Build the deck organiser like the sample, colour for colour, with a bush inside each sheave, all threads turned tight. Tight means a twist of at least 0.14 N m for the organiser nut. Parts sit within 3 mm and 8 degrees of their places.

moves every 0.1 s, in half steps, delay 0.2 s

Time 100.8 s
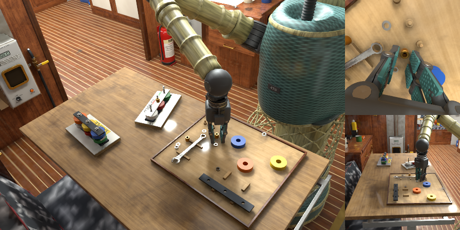C540 R528694445500600500600500501019e479593545

hold
R500490500
R500474500500500500495e501496508
R498446504500498500500e502488524
R491418513500494500500e504480543
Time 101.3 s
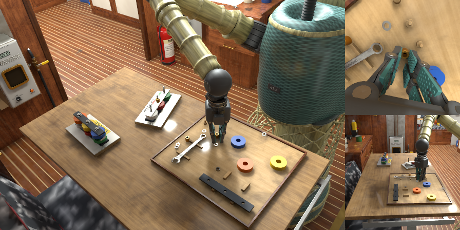C540 R528693445500600500600500501015e479592546

R477408532500488500500e500482566
R458420556500480500500e490496587
R441446575502470500500e476516604
R429474592502464500500e469536616
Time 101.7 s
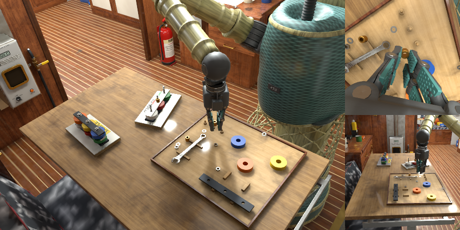C540 R525676450500600499600500508015e478589561

R424494599502462500500e468548622
R422500601502460500500e472556624
R422502603502458500500e480560623
R422502601502460500500e488562621
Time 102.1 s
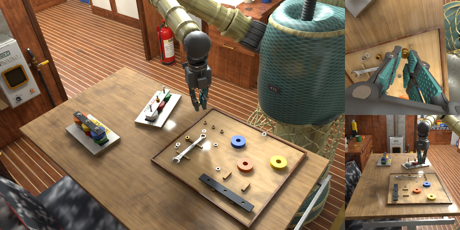C540 R509671470500600499594500534015e472599587

R424502601502460500500e497562618
R424502599502460500500e503564613
R431502592502464500500e507562597
R442504577502470502500e508552579
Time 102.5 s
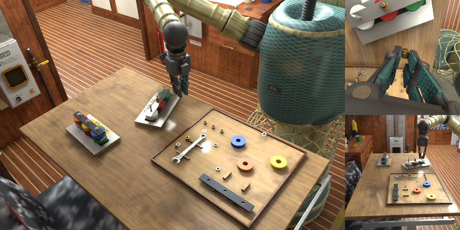C540 R492671492501600499580500560015e471613614

R459510554502478502500
R479518530502488500500
R491518513502494500500
hold
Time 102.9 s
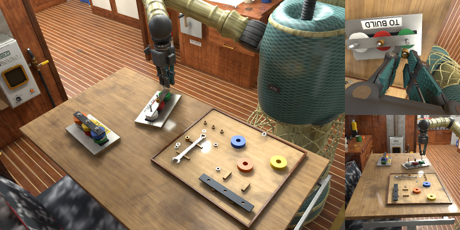C540 R481672507500600499566500575015e472622627

hold
hold
R500500498
R500502498
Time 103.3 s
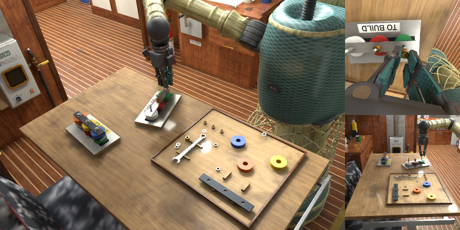C540 R481674508500600500565500576015e472623627

R500506498
R502508498
R502508500
R500508500
R500510500
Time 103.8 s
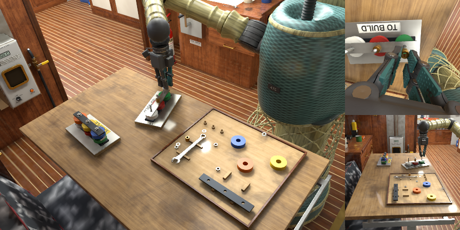C540 R481676507500600500565500576015e472623627

R500512498
R502510498
R502508498
R500510498
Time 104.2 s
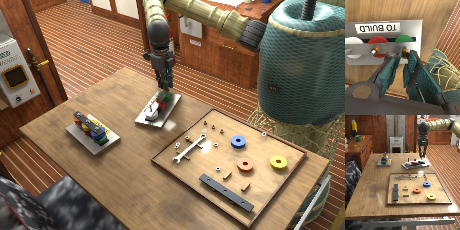C540 R480678507500600500565500576015e472624627

R500510498
R502510500
R502510500
R500510498
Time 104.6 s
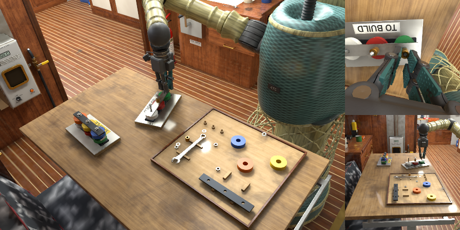C540 R480680507500600500565500576015e471624627

R500510498
R502508498
R502508498
R500510498
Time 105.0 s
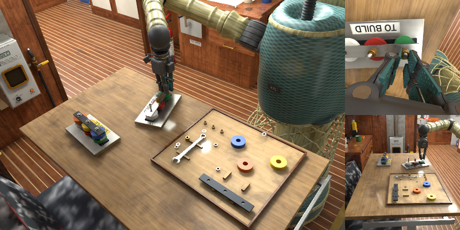C540 R480682508500600500565500576015e471625627

R500510498
R502508498
hold
hold
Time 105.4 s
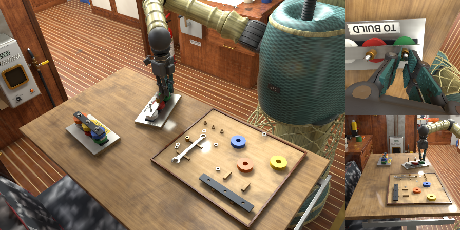C540 R480684507500600500565500576015e471625627

R500500498
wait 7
R500500498500500500512
hold
hold
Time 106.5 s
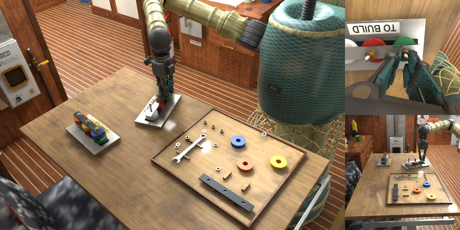C540 R480684507500600500565500576015e471625627

hold
R502494500
R502480500
R502464498
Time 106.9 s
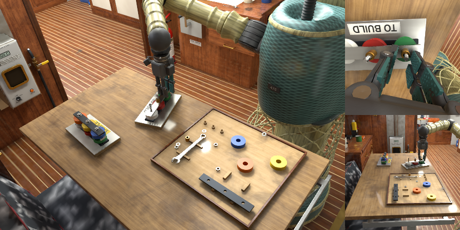C540 R480684507500600500565500576027e471625627

R505444492500504502500
R508436481500512500500
R514454459500526500500e498460458
R522482434502540500500e490454433
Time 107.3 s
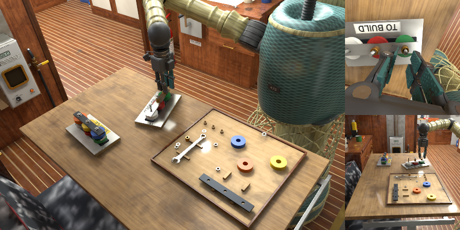C540 R481675506500600500567500574027e472620625

R531498407502558500500e489442403
R539500389500570500500e493434385
R542500381498574502500e500434375
R542506379498576502500e508438372
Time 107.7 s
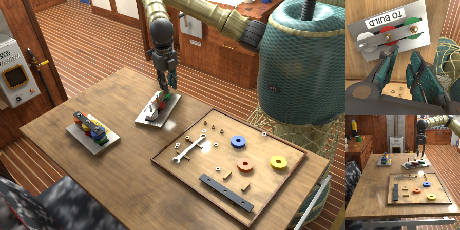C540 R486671490500600501589499546027e470608606

R542522379498576500500e513446369
R540540381498574500500e515458367
R536560393498568502500e514474375
R531570413498556502500e510490393
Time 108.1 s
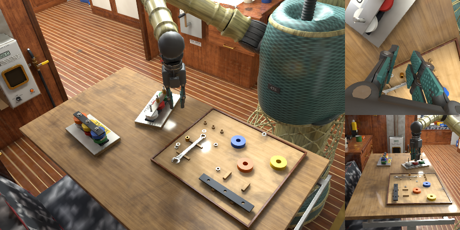C540 R495674464500600501600500491027e473596577

R520558440498540500500e507498426
R512534463496524500500e504502458
R505516486
R500504498498502500500
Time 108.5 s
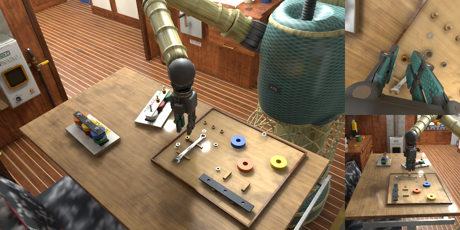C540 R501687448500600501590500456027e475594558

hold
hold
R502504500
R502512500
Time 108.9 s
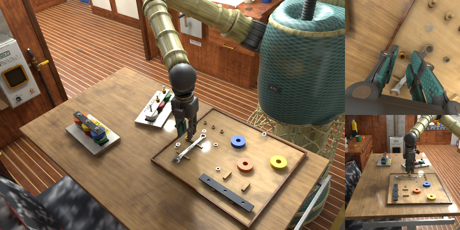C540 R501688447500600500589500454027e475595558

R500522500
R500526500
R500522500
R500514500
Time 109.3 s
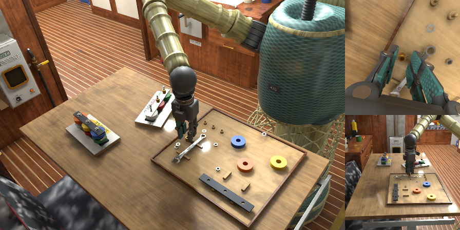C540 R501692447500600500589500454027e474596557

R500508498
hold
hold
R500500500500500500481
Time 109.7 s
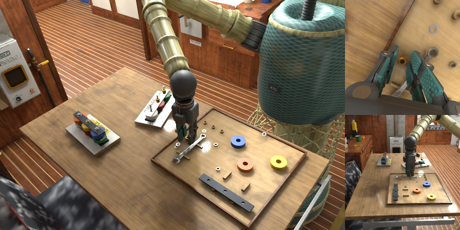C540 R501694447500600500589500454027e474596557

hold
hold
hold
R502498500
R502484500e502498504
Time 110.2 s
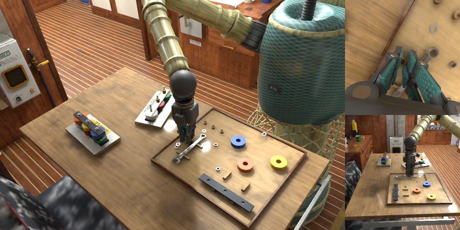C540 R501694447500600500589500454011e474596557

R500462500e503492510
R491432507500498500500e508482525
R482412518500496500500e510476541
R464412537500490500500e504486563
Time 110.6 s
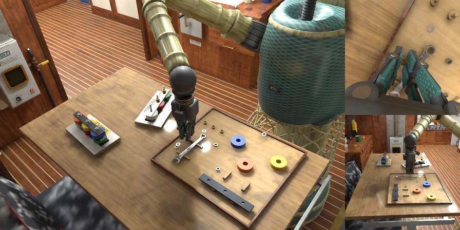C540 R500686447500600500589500454011e475594560

R445428553502484500500e495500576
R425458569502480500500e486518587
R414484580502476500500e481532595
R411496586502474500500e483540597
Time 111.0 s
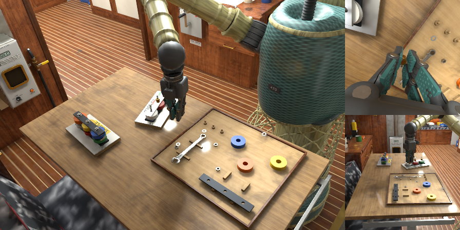C540 R489671458500600500593500464011e474594576

R416500582500476500500e487540591
R429504569502480502500e491536573
R444508555502484502500
R465514533502490500500
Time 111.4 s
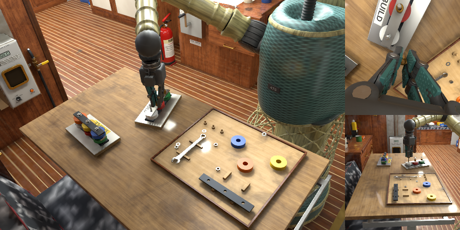C540 R471671475500600499598499481011e471603595

R482518516502494500500
R493514505
hold
hold
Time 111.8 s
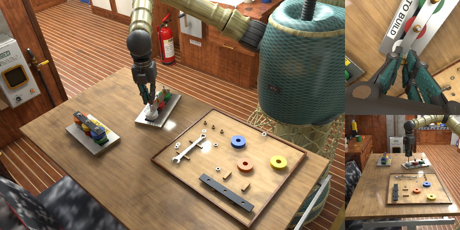C540 R466674480500600500599500486011e470606600

hold
R500502500
R500504500
R502506500
R502508500
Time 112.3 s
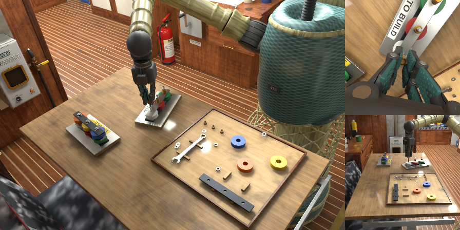C540 R466674481500600500599500486011e470606600

R500510500
R500510498
R502510500
R502508500
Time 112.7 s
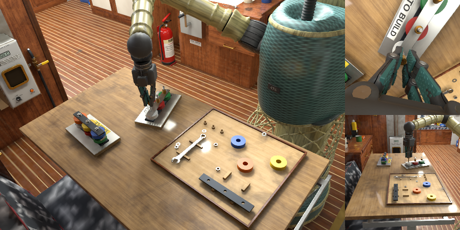C540 R466676480500600500599500486011e470606600

R500508500
R500510500
R500510500
R502510500
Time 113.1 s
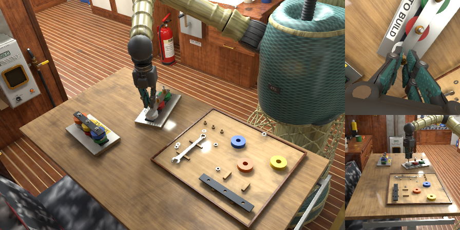C540 R466678480500600500599500486011e469607600

R500514500e494512499
R500518500
R500524500
R500500500
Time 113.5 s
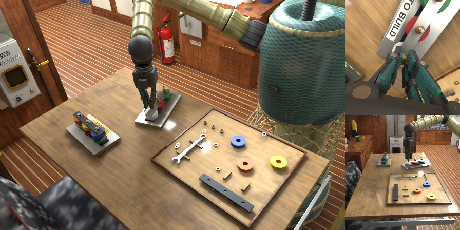C540 R466678481500600500599500486011e469608600

hold
R502490500
hold
hold
